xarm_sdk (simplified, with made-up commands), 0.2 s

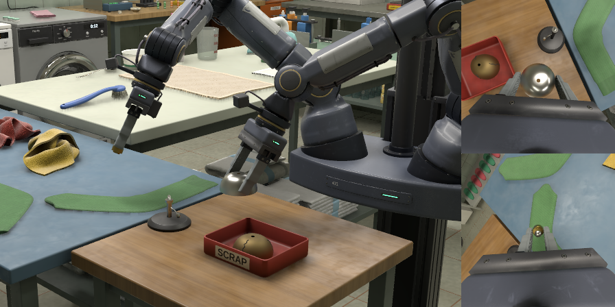R 568 -397 131, 46 -18 -87, -72 -65 -24, 23. L 522 -128 88, 41 -30 -86, -59 -81 0, 71. Camera 1676 624 581, -79 -53 -30, -56 83 2
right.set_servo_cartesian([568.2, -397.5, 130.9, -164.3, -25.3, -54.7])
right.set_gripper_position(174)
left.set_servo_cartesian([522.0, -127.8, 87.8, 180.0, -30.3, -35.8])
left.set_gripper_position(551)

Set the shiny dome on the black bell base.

right.set_servo_cartesian([568.1, -397.4, 131.1, -164.3, -25.3, -54.7])
right.set_gripper_position(93)
left.set_servo_cartesian([552.9, -167.5, 88.8, 179.8, -30.7, -36.7])
left.set_gripper_position(475)
